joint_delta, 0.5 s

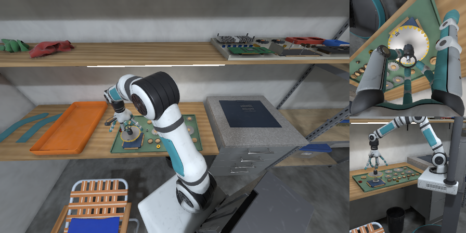R joints -10 24 97 0 60 44, 596 94 182, -1 0 -100, 83 -56 0, 39, tips 0 -27 146, 101 -33 139, 16 22 147, -16 22 147, -97 -31 140. Torso joints 632. Base. Camera 8 139 781, 57 -42 -71, -59 -81 0

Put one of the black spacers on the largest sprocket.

R499521513502463500485t500505498i503499498m497496498r503497499l500500500 B500500500
